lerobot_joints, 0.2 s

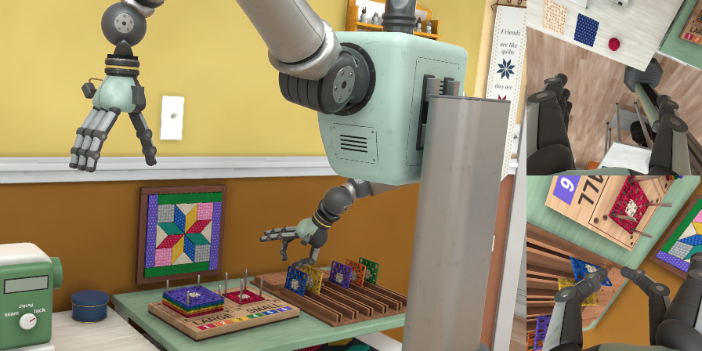R joints 3 63 -39 113 -25 -41 62, 481 -310 139, 54 8 -84, 75 42 52, 19, tips 0 -19 145, 23 102 129, 0 17 147, -23 102 129. L joints 11 124 -7 129 -71 29 -141, 341 444 484, 0 0 -100, 0 -100 0, 126, tips 0 76 145, 23 -74 147, 0 -74 147, -23 -74 147. Torso joints 929. Base. Camera -561 1167 635, 61 -78 -14, -78 -63 8
{"right_j1.pos": 3.3, "right_j2.pos": 62.5, "right_j3.pos": -38.7, "right_j4.pos": 113.3, "right_j5.pos": -25.2, "right_j6.pos": -40.7, "right_j7.pos": 61.7, "right_grip.pos": 15, "right_thumb_x.pos": 0.0, "right_thumb_y.pos": -19.1, "right_thumb_z.pos": 145.1, "right_index_x.pos": 23.0, "right_index_y.pos": 102.1, "right_index_z.pos": 129.4, "right_middle_x.pos": 0.0, "right_middle_y.pos": 17.2, "right_middle_z.pos": 146.5, "right_ring_x.pos": -23.0, "right_ring_y.pos": 102.5, "right_ring_z.pos": 129.0, "left_j1.pos": 11.2, "left_j2.pos": 124.3, "left_j3.pos": -7.2, "left_j4.pos": 129.4, "left_j5.pos": -71.3, "left_j6.pos": 29.1, "left_j7.pos": -141.4, "left_grip.pos": 100, "left_thumb_x.pos": 0.0, "left_thumb_y.pos": 75.7, "left_thumb_z.pos": 144.9, "left_index_x.pos": 23.0, "left_index_y.pos": -74.1, "left_index_z.pos": 146.5, "left_middle_x.pos": 0.0, "left_middle_y.pos": -74.1, "left_middle_z.pos": 146.5, "left_ring_x.pos": -23.0, "left_ring_y.pos": -74.1, "left_ring_z.pos": 146.5, "t1.pos": 929.4, "forward.pos": 0.0, "left.pos": 0.0, "turn_left.pos": 0.0}

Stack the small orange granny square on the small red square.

{"right_j1.pos": 4.8, "right_j2.pos": 68.4, "right_j3.pos": -37.0, "right_j4.pos": 110.1, "right_j5.pos": -34.0, "right_j6.pos": -30.9, "right_j7.pos": 60.7, "right_grip.pos": 15, "right_thumb_x.pos": 0.0, "right_thumb_y.pos": -19.8, "right_thumb_z.pos": 145.6, "right_index_x.pos": 23.0, "right_index_y.pos": 101.5, "right_index_z.pos": 129.9, "right_middle_x.pos": 0.0, "right_middle_y.pos": 17.2, "right_middle_z.pos": 146.6, "right_ring_x.pos": -23.0, "right_ring_y.pos": 102.6, "right_ring_z.pos": 128.9, "left_j1.pos": 11.2, "left_j2.pos": 124.3, "left_j3.pos": -7.2, "left_j4.pos": 129.4, "left_j5.pos": -71.3, "left_j6.pos": 29.0, "left_j7.pos": -141.3, "left_grip.pos": 100, "left_thumb_x.pos": 0.0, "left_thumb_y.pos": 75.7, "left_thumb_z.pos": 144.9, "left_index_x.pos": 23.0, "left_index_y.pos": -74.1, "left_index_z.pos": 146.5, "left_middle_x.pos": 0.0, "left_middle_y.pos": -74.1, "left_middle_z.pos": 146.5, "left_ring_x.pos": -23.0, "left_ring_y.pos": -74.1, "left_ring_z.pos": 146.5, "t1.pos": 929.5, "forward.pos": 0.1, "left.pos": 0.2, "turn_left.pos": 0.0}
